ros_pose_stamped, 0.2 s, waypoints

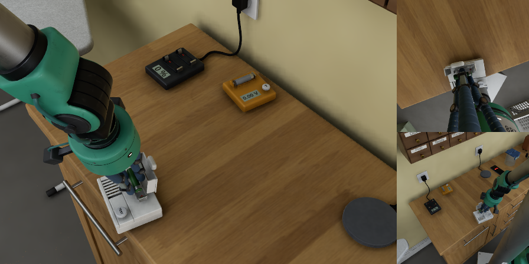R 363 255 65, 6 26 -96, 87 -49 -8, 21. Camera 567 -267 791, -9 67 -74, 99 11 -3
pose: {position: {x: 0.3629, y: 0.2551, z: 0.0655}, orientation: {x: -0.858, y: -0.497, z: -0.091, w: 0.097}}
gripper: {position: 0.0207}

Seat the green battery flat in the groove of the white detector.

pose: {position: {x: 0.3649, y: 0.2558, z: 0.0562}, orientation: {x: -0.858, y: -0.495, z: -0.086, w: 0.106}}
gripper: {position: 0.0000}
